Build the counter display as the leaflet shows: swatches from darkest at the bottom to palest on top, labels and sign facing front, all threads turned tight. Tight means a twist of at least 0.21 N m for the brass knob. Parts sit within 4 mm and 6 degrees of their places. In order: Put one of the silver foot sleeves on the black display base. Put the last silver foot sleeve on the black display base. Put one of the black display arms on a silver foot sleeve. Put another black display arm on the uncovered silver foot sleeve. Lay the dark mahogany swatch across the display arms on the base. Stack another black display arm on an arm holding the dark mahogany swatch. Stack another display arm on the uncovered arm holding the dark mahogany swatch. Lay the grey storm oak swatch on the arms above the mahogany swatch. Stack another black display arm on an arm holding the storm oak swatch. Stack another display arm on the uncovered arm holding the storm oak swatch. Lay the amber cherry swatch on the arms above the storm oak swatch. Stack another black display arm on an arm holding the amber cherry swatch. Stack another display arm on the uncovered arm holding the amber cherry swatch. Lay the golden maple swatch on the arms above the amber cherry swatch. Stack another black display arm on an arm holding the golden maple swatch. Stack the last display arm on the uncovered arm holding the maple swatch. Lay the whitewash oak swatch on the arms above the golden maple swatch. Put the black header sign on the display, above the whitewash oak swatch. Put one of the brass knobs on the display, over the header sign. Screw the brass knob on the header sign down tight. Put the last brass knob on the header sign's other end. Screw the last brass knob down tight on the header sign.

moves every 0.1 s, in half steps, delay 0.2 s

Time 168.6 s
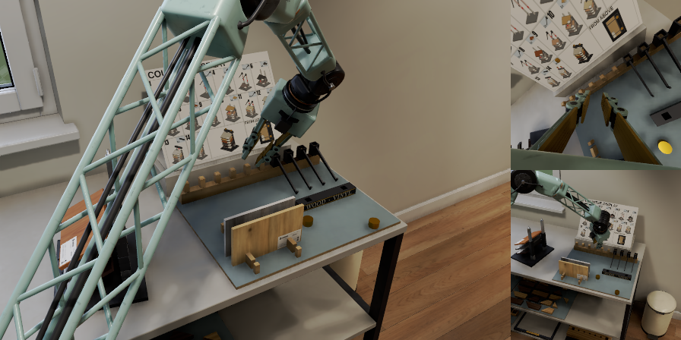C532 R505665534459585533589546494031e494529418

R540506544524472476500
R541508545523472474500
R541510548521472476500
R542512550521472476500
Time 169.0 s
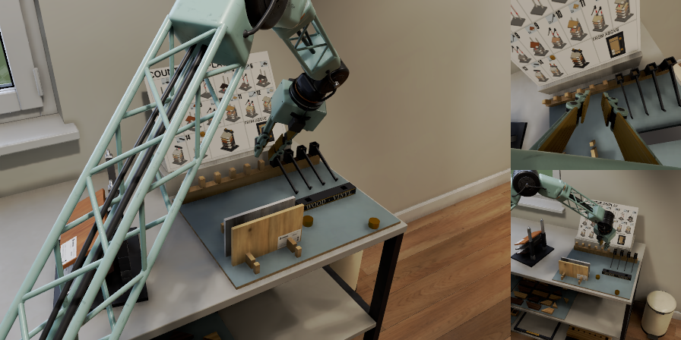C532 R513667543465585538593530520031e496532421

R540516549521474476500
R534518547518476476500
R525522543515482481500
R514522534511486486500
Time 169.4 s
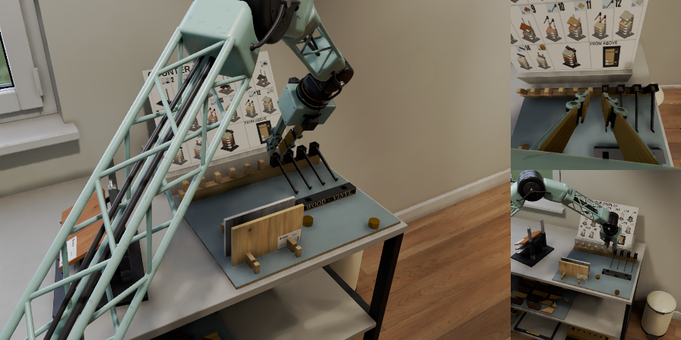C532 R521669553470586542590510542031e499538425

R504520521
R499516512505498497500
R496508505
hold
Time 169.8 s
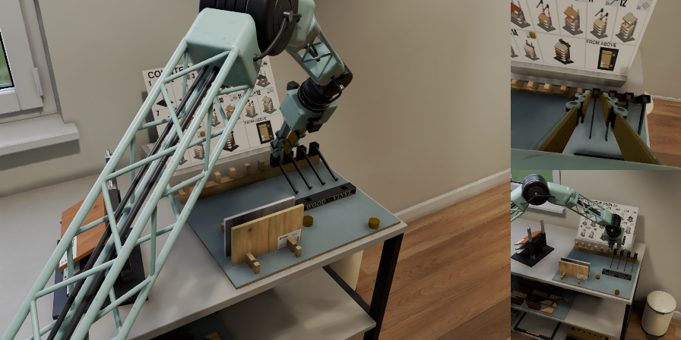C532 R524674559473585544586501551031e500544429

hold
hold
R500502500
hold
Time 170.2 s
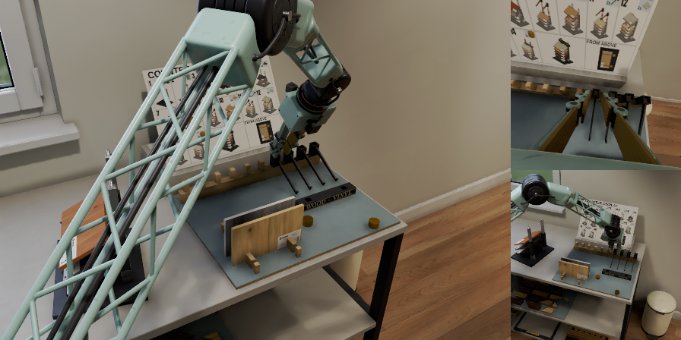C532 R524674559473585545586500551031e499544429

R499504502
R495514509
R490528515498502499500
R488538519
R488536519
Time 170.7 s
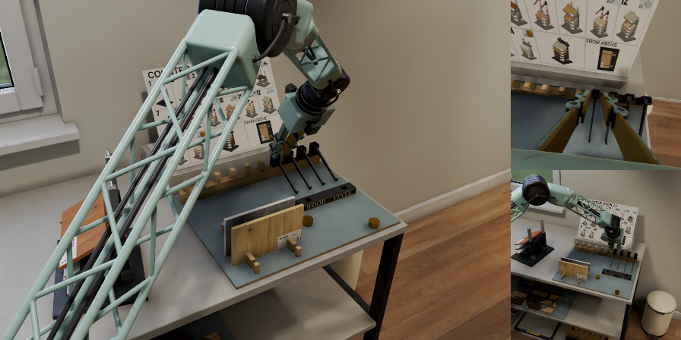C532 R523676560473585545586500551031e499545430

R493526515
R494520511
R496510505
hold
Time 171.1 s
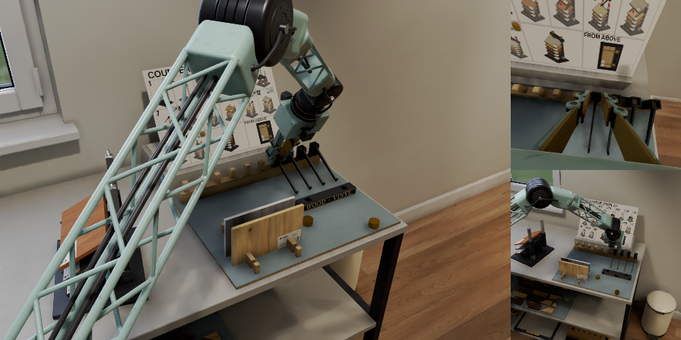C532 R521683564474586545586500550031e499550434

hold
R500498500500500500479
hold
hold
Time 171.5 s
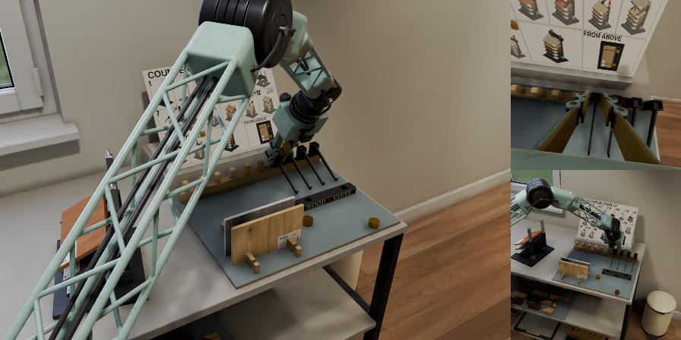C532 R521684564474585545586500550031e499551435

hold
hold
hold
hold
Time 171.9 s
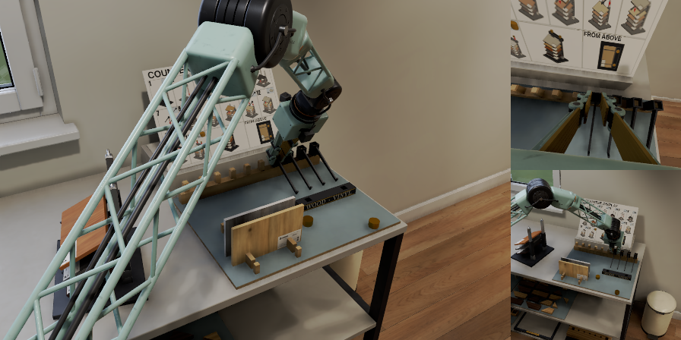C532 R521684564474586545586500550022e499551435

hold
R500480500
R500458500
R500434500500502500500
R495428496499504502500
R480420484495512503500
R463412469488520506500
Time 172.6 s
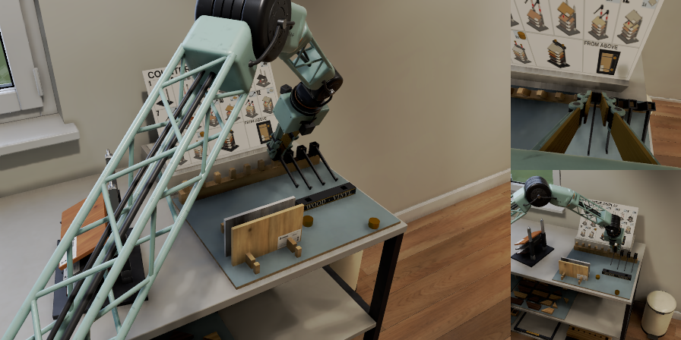C532 R521676564474585545587500550022e497547433

R447418454482526506500
R438428446477528507500
R433440443474530507500
R433450443472530506500
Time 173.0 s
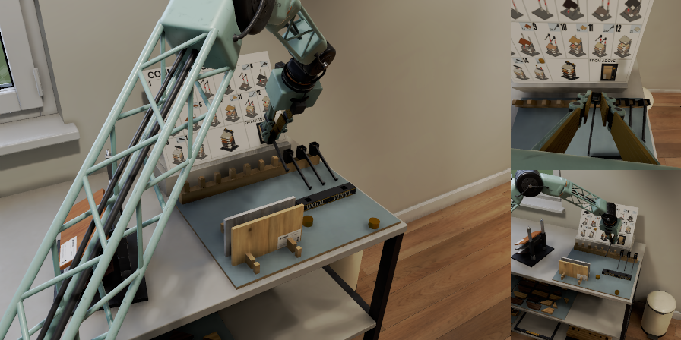C532 R514659559477587544593506538022e490534425

R436458442474530505500
R436460445476530504500
R438464444476532502500
R436466445477534500500
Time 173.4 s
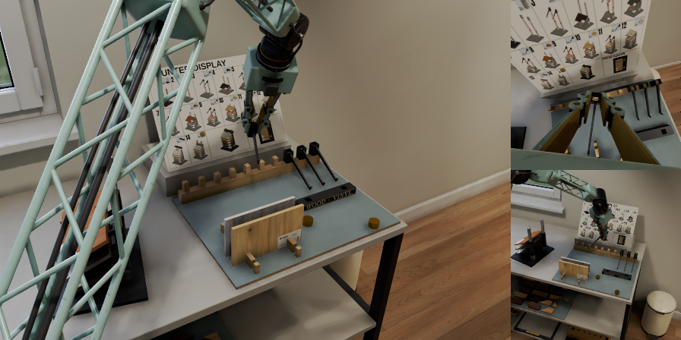C532 R500648547482592535598514514022e478521417

R438468446478534498500
R441468446480534497500
R439468448482534496500
R441470449484536495500
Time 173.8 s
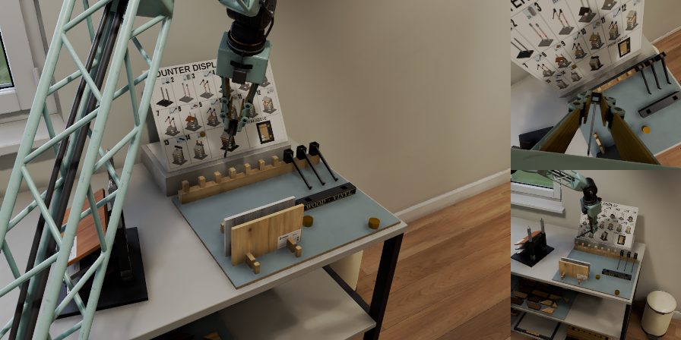C532 R488641536488596526598515488022e467512410

R441468449485536493500
R439468448486536492500
R439468448487536490500
R441468446490536487500
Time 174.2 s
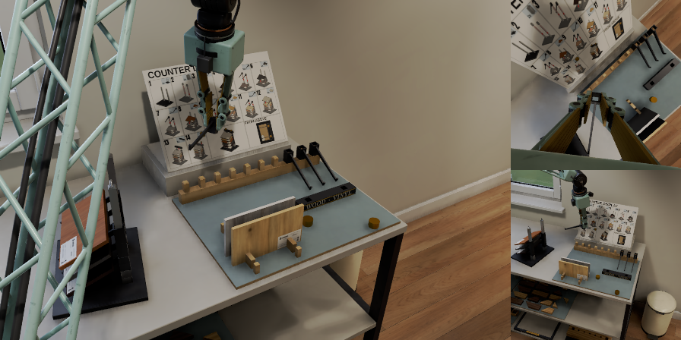C532 R475634525497598519592510462022e457504403

R441468446493536487500
R438466446495536486500
R435466444498536486500
R433466443501536486500
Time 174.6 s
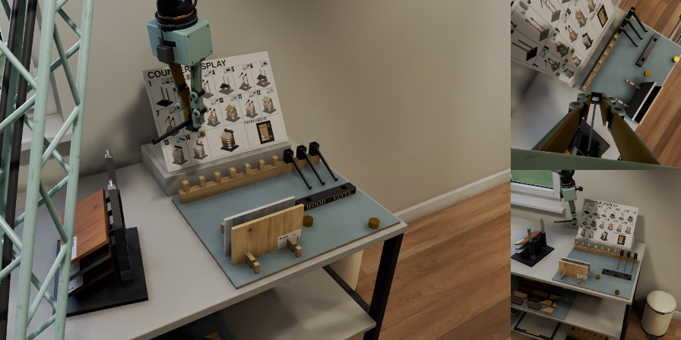C532 R463627514509599514579501439022e446498395

R433464443504534485500
R431464439505534487500
R426462435510532485500
R423464432512530484500
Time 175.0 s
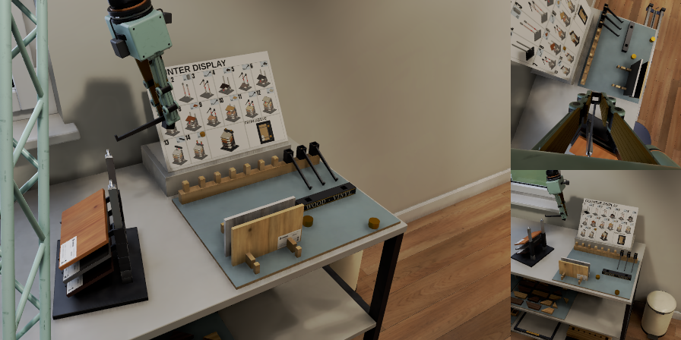C532 R449620503523597512561496421022e435492384

R419470429512528484500
R419480429511524486500
R424498435509518489500
R435516444505512491500
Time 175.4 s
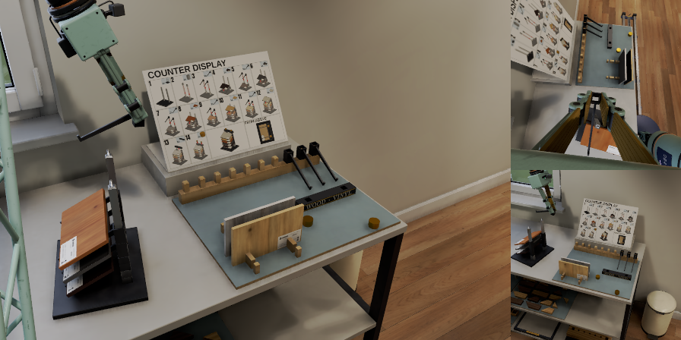C532 R433613489536592516542499409022e426487371

R459534465501510493500
R478542483497510495500
R492538494
R498524499497502500500
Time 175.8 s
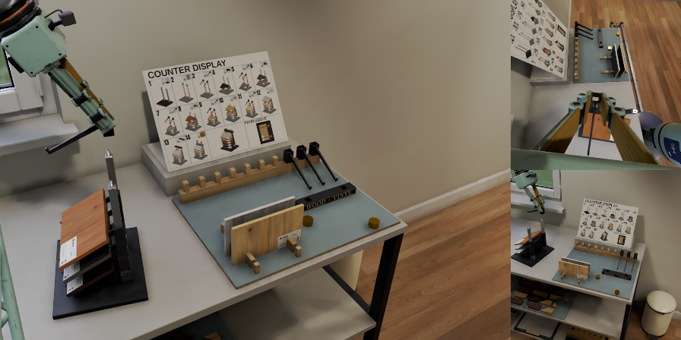C532 R420615478546587518533502406022e418486365

R500510500
hold
hold
hold
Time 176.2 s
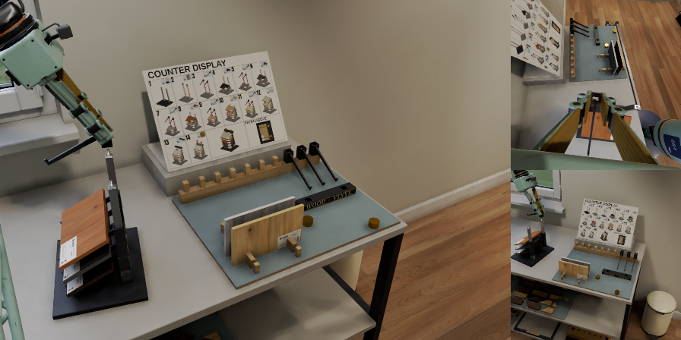C532 R419620478547587515531500405022e416487370

R501510498
R500520497
R501526498
R500524500
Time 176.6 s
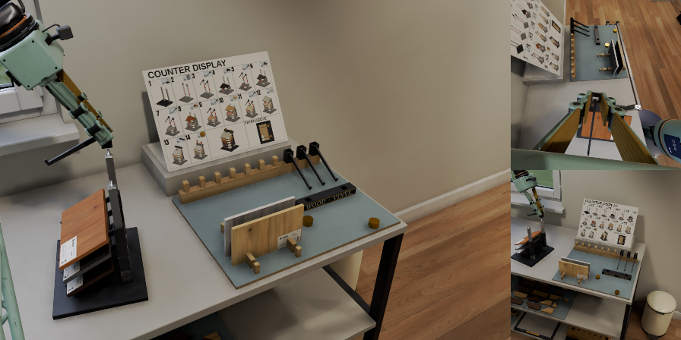C532 R419621477547587515531500405022e416487370

R500524500
R500528500
R500542500
R500558500500500500500
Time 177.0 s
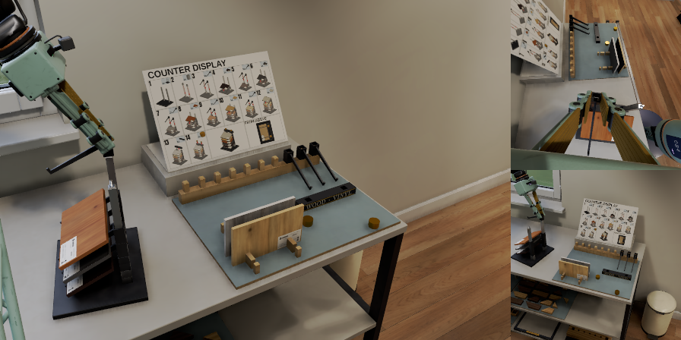C532 R419626477547587515531500405022e415489372

R500576500
R498582499
R498572499
R498556499
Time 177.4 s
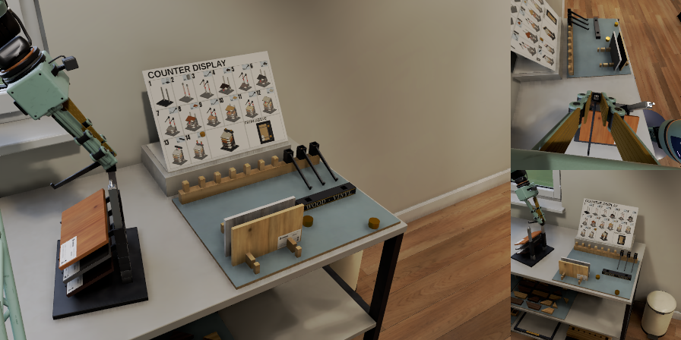C532 R419638477547587514530499405022e413492378

R500538500
R500524500
R500510497
hold
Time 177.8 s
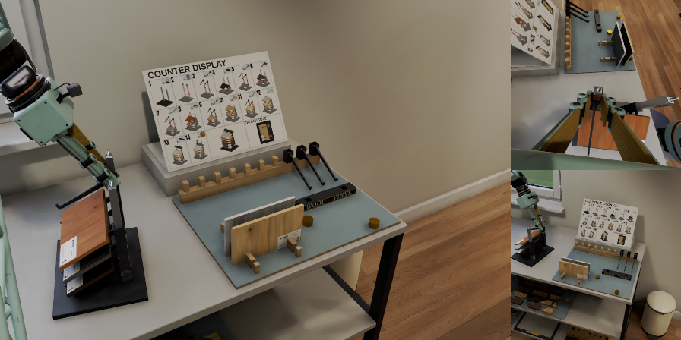C532 R419651477548587515531500405022e410496385

R500502500
hold
R500500500
hold
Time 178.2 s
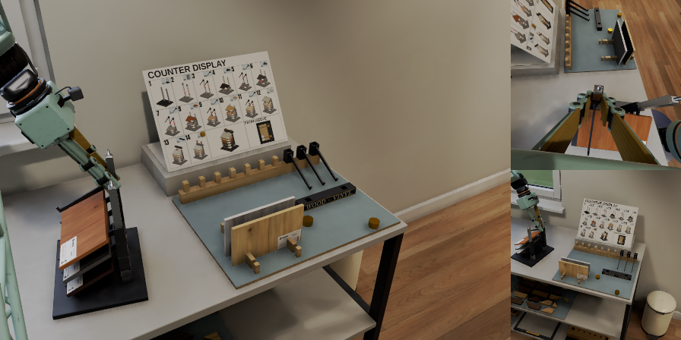C532 R419652477547587515531500405022e410496386

hold
hold
R500500500500500500510
R500500500500500500509
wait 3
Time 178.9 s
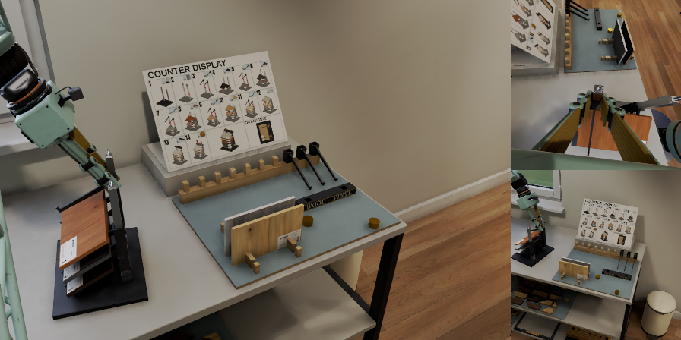C532 R419652477547587515531500405023e410496386

hold
R490484497
R481464492
R475440490500496500500
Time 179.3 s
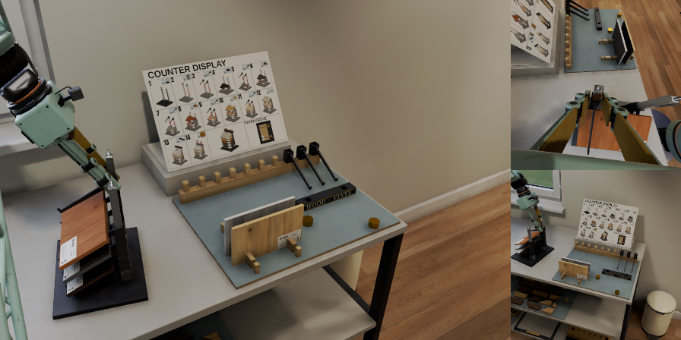C532 R419652477547587515531500405031e410496386

R475428493499490502500
R481414495496484502500
R491406498496482502500
R508416509494482501500
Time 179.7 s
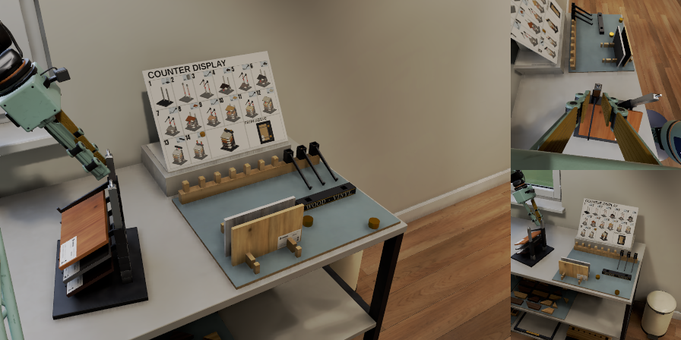C532 R414639476546587517535500406031e411492378

R527436521496482499500
R554464545496478499500
R576482559496474502500
R587500571496472502500
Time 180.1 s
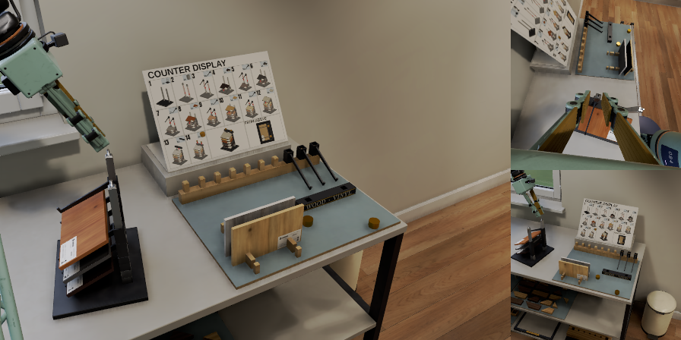C532 R417623478542588521548497412031e416486367

R591512571497470500500
R590522570497466500500
R591526571497466500500
R590528570497464500500
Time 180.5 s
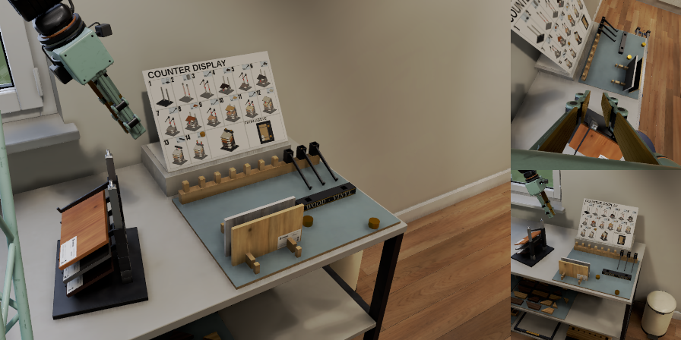C532 R435624492536590524565495424031e425487371

R587530571499464502500
R588530569499464502500
R589532572499464502500
R590532570499462502500
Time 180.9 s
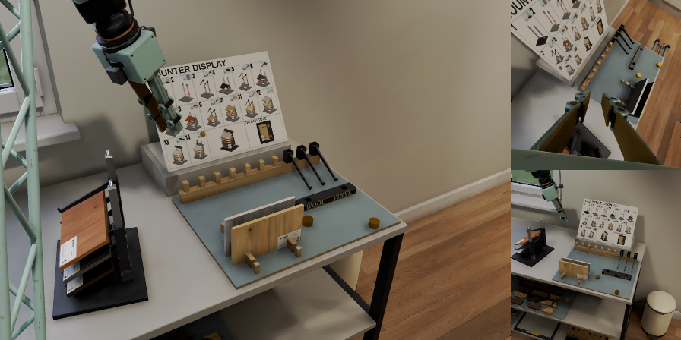C532 R453629506527592528582493443031e434490380

R590530570499462502500
R590530570499462502500
R590532570499462502500
R590532570499464502500
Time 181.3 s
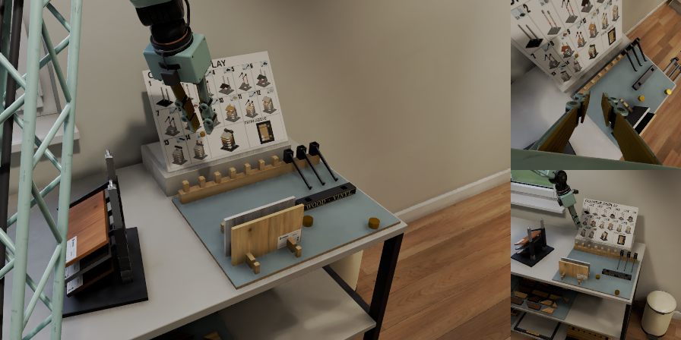C532 R471635520517594530594493468031e445496391

R590532570499464502500
R590532570499464502500
R590532570499466502500
R587534571499466502500
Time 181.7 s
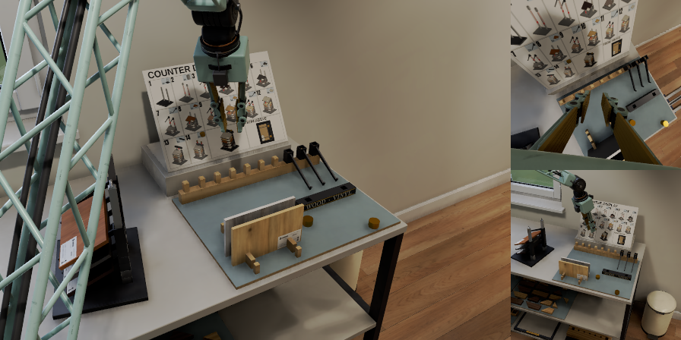C532 R490641534507595529600495494031e459506405

R588534569499468502500
R588534569500468500500
R588536569500470500500
R584538568500472500500
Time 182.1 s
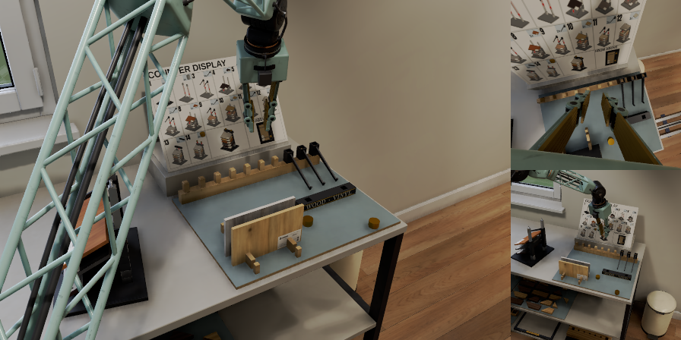C532 R508647548498597526598497518031e473521419

R582538567499474502500
R574540561502478501500
R563542552502482501500
R540550536503486500500
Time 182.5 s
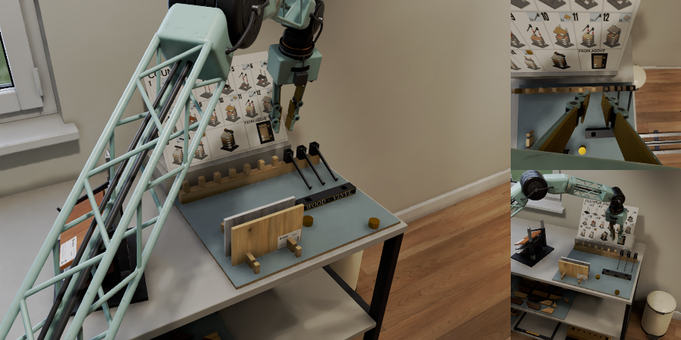C532 R526654561492597522592499538031e488544434

R518562522503488500500
R501562511503490500500
R495554509501492498500
R494538508
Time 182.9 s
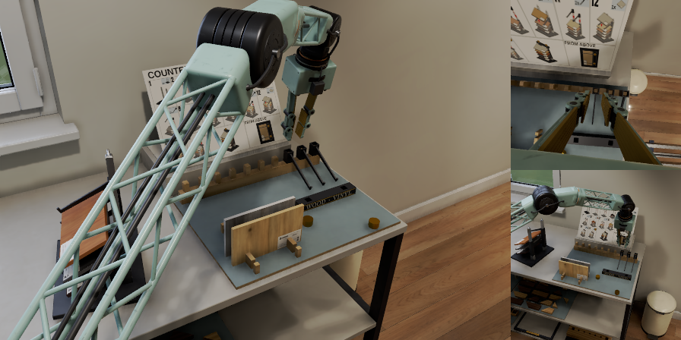C532 R533665568488597520588500548031e496563443

R496522505501498498500
R499510502
hold
hold
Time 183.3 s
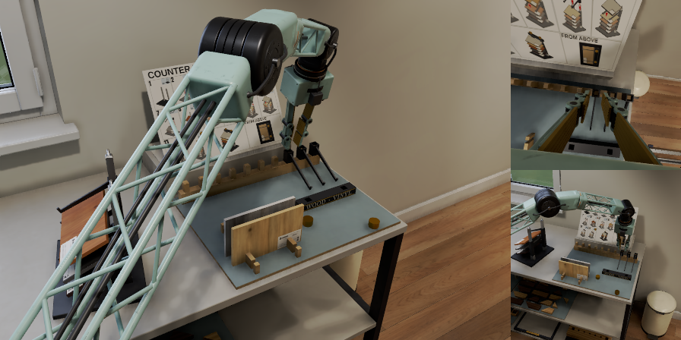C532 R532672569488597520586500551031e497567446

hold
hold
R498518506
R495536509
R493548512
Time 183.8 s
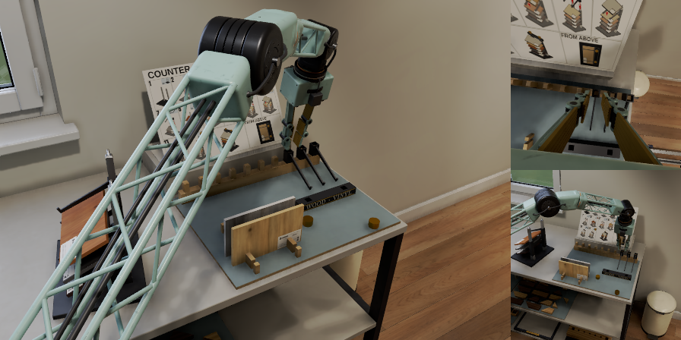C532 R532672569488597520586500551031e496567446

R495542509
R497532508
R498528506
hold
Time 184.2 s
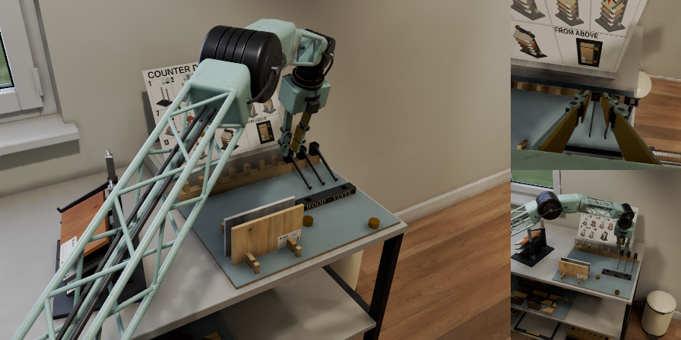C532 R531680571488597520586500551031e496572448

R500502500
hold
R500500500500500500478
hold
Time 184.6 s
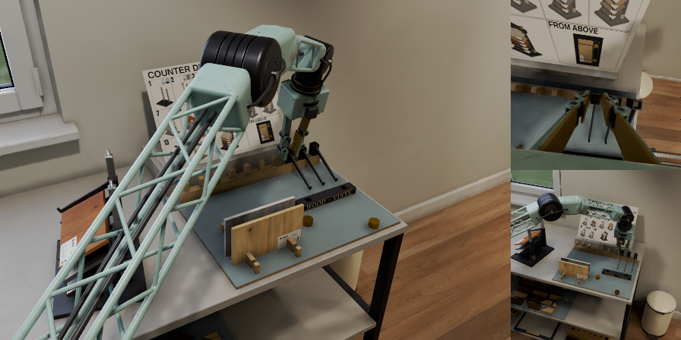C532 R531683572488597520586500551031e496574449

hold
hold
hold
hold
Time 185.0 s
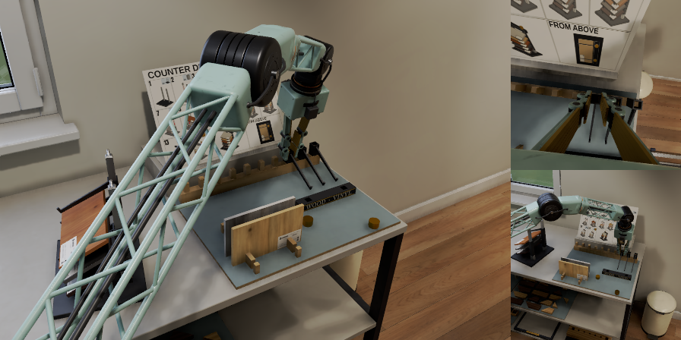C532 R531683572488597520586500551022e496574449

R500480500
R500460500
R500442500
R500444497500502500500
R488446483500506500500
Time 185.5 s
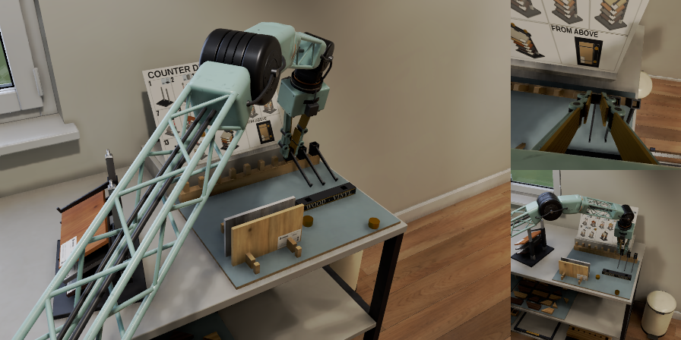C532 R531679572488597520586500551022e496572448

R475446467500512500500
R459448448500518500500
R451450436497520500500
R443454427497524500500
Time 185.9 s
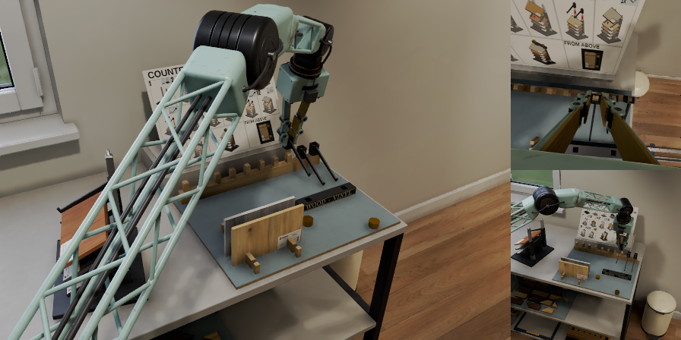C532 R528668569489597521588500547022e494562444

R436454422494528501500
R434456418494530501500
R436458417494530501500
R434460415493532502500
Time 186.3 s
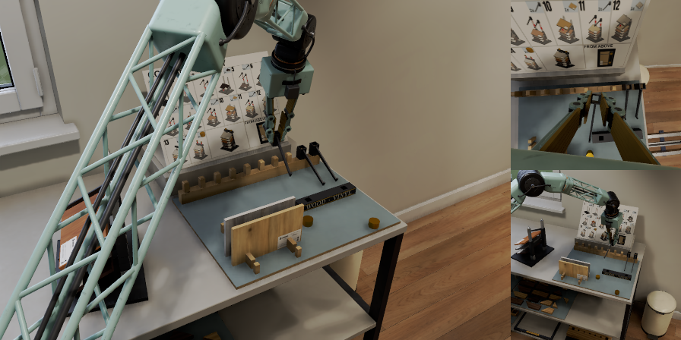C532 R517659554493597525595499530022e484536430

R434462415493534502500
R433462417493536502500
R433462417493536502500
R434464418493538502500
